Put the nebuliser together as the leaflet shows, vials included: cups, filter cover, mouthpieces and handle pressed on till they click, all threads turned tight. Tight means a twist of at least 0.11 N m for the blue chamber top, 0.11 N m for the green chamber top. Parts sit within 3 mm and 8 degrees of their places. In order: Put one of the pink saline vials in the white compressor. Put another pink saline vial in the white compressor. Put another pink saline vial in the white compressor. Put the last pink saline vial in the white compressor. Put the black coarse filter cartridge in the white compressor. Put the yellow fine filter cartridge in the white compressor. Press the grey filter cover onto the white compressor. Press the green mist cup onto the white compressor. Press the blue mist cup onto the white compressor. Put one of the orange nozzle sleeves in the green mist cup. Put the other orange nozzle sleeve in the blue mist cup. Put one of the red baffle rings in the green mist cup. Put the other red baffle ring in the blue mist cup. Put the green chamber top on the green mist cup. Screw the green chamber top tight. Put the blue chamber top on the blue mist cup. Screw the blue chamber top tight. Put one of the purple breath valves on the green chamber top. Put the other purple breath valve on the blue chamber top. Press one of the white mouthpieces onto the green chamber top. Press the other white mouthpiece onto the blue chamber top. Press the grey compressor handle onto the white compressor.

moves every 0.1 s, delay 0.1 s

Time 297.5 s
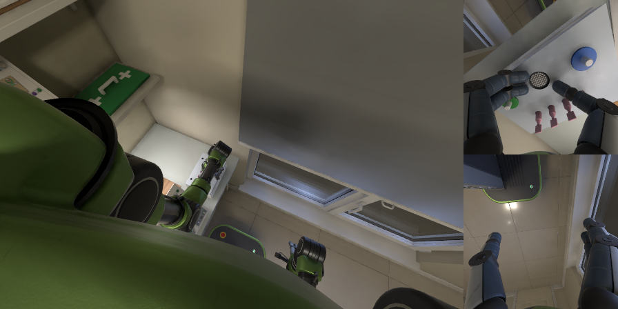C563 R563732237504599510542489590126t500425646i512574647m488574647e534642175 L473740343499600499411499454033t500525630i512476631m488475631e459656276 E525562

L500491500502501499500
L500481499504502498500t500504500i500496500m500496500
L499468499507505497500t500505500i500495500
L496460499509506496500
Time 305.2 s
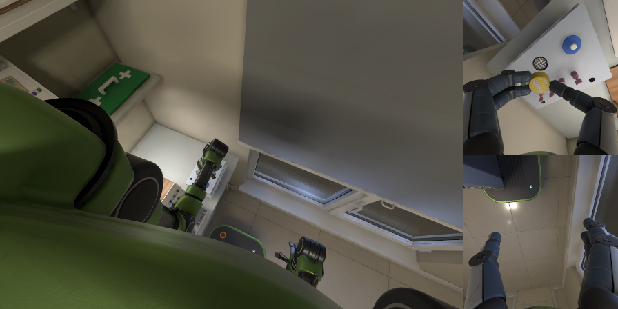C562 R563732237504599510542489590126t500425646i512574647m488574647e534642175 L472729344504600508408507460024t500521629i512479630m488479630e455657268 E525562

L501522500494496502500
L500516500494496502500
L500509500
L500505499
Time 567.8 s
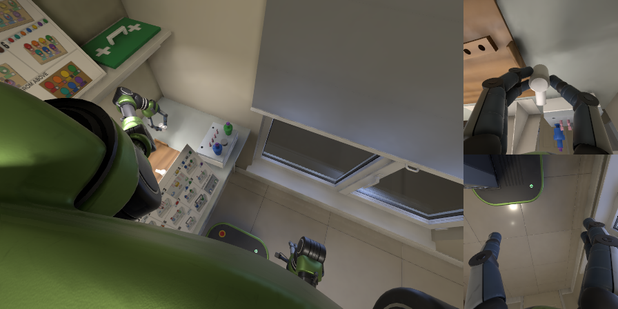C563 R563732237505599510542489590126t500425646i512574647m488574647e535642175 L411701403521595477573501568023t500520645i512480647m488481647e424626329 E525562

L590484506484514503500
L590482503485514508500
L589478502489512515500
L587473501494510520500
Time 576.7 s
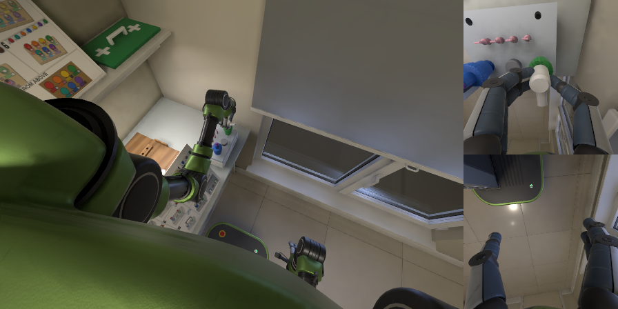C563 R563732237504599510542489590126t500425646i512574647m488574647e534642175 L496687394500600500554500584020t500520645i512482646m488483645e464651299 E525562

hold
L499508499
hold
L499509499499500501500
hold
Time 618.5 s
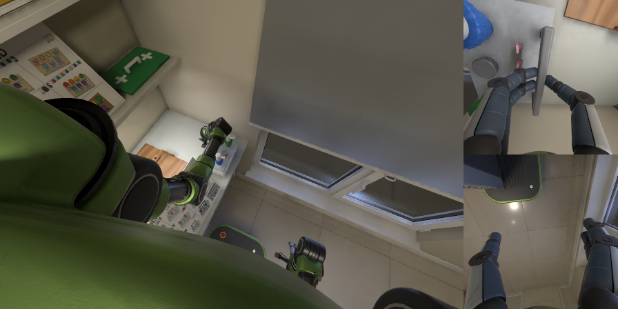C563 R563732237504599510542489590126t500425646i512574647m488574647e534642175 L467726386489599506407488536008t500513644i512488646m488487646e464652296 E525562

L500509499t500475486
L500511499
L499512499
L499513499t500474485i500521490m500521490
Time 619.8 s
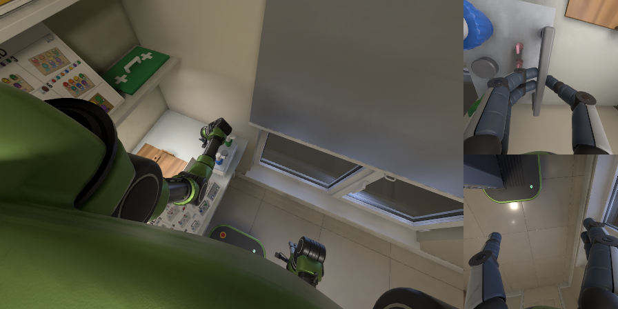C563 R563732237504599510542489590126t500425646i512574647m488574647e534642175 L467726386489599506407488536008t500513643i512489645m488488645e464652296 E525562

hold
L499498499
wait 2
Lt500486494i500511496m500511496
Lt500501500i500501500m500501500
Lt500502500i500499500m500499500
Lt500503500i500498500m500498500
Li500498499m500498499
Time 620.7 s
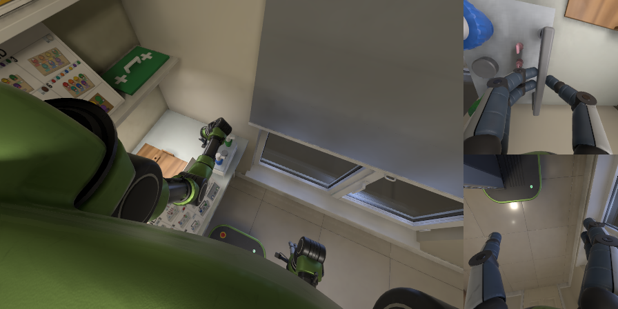C563 R563732237504599510542489590126t500425646i512574647m488574647e534642175 L467726385489599506407488536013t500516644i512486646m488485646e464652296 E525562

L500500499
Lt500499500
Lt500499500
Lt500499500i500497500m500498500
Lt500503501i500496501m500497501
hold
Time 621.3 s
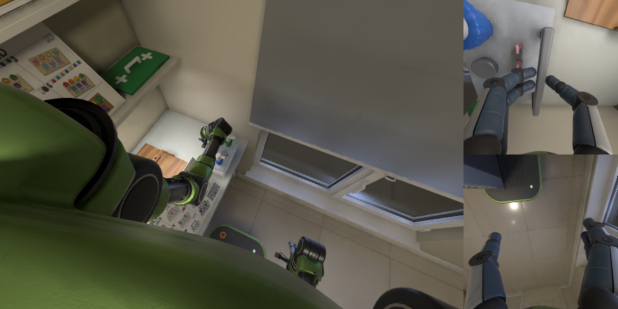C563 R563732237504599510542489590126t500425646i512574647m488574647e534642175 L467726385489599506407488536016t500516644i512483645m488483645e464652296 E525562

hold
Lt500502501m500498501
Lt500502501i500499501
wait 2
L499490499t500501500
L499480499t500504500i500496500m500496500
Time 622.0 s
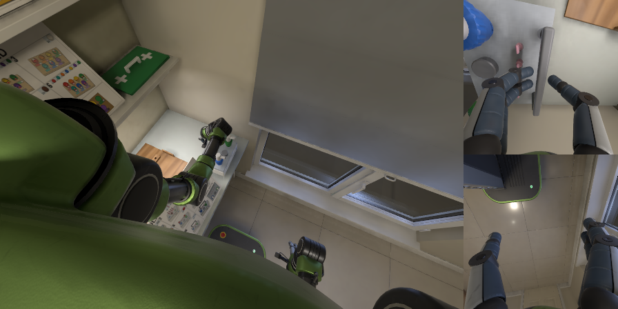C563 R563732237504599510542489590126t500425646i512574647m488574647e534642175 L467726385489599506407488536023t500520645i512480647m488480647e464652296 E525562

L499465497t500512500i500488500m500488500
L499454494t500520500i500480500m500480500
L499450484
L498451472t500511500
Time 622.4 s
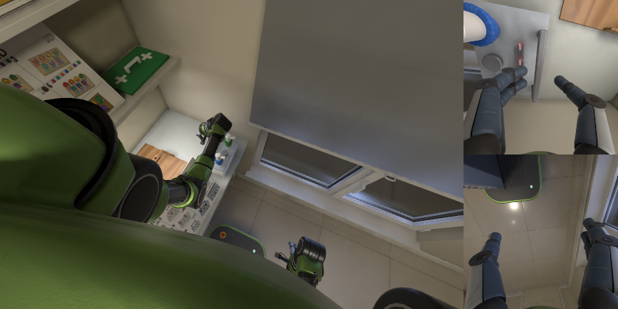C563 R563732237504599510542489590126t500425646i512574647m488574647e534642175 L467713384489599506407488536056t500537646i512464647m488464647e463653292 E525562

L497453463
L496455459
L495458458
L495461460
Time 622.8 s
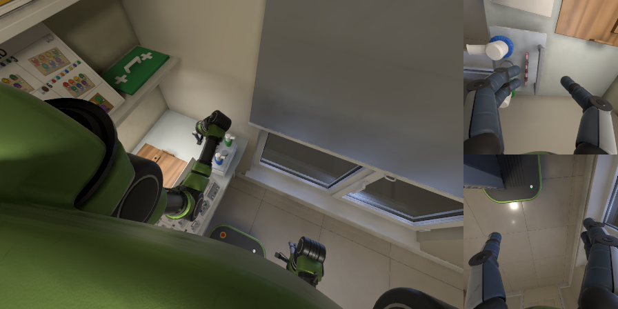C563 R563732237504599510542489590126t500425646i512574647m488574647e534642175 L466698372489599506407488536064t500541646i512460647m488460647e460656282 E525562

L496468464
L497476470
L498489479
L499500487
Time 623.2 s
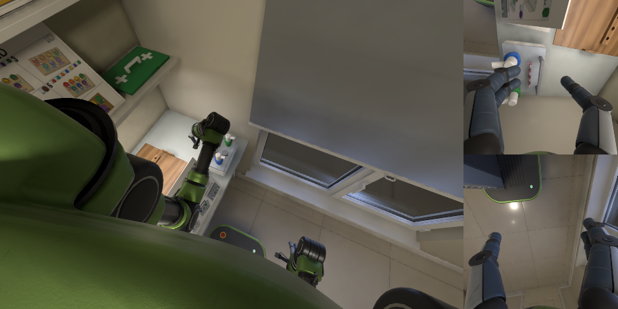C563 R563732237504599510542489590126t500425646i512574647m488574647e534642175 L464690363489599506407488536064t500541646i512460647m488460647e458657274 E525562

L499504493
hold
L500501498
L500501499
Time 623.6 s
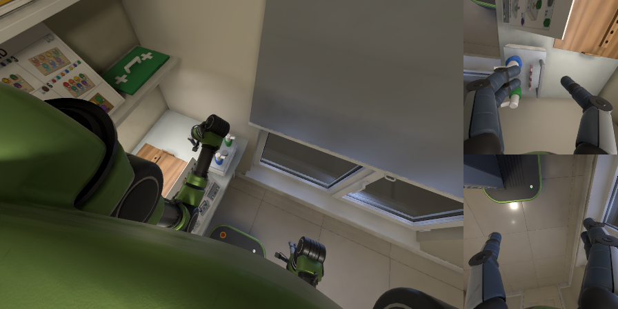C563 R563732237504599510542489590126t500425646i512574647m488574647e534642175 L464691361489599506407488536064t500541646i512460647m488460647e457657273 E525562

hold
hold
hold
hold
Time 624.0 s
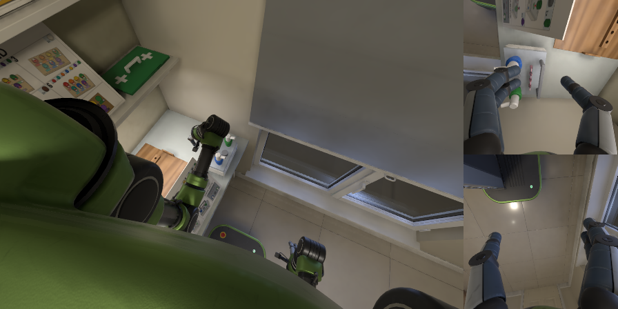C563 R563732237504599510542489590126t500425646i512574647m488574647e534642175 L464691361489599506407488536064t500541646i512460647m488460647e457657273 E525562

hold
hold
hold
hold
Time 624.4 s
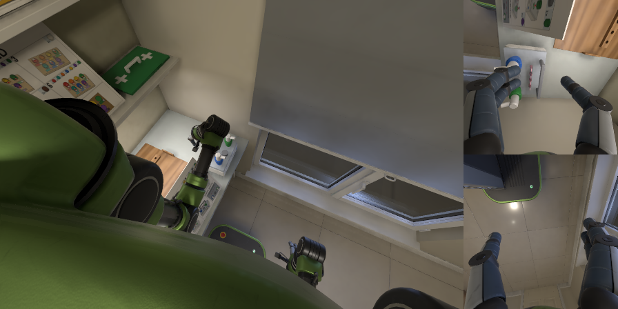C563 R563732237504599510542489590126t500425646i512574647m488574647e534642175 L464691361489599506407488536064t500541646i512460647m488460647e457657273 E525562

done
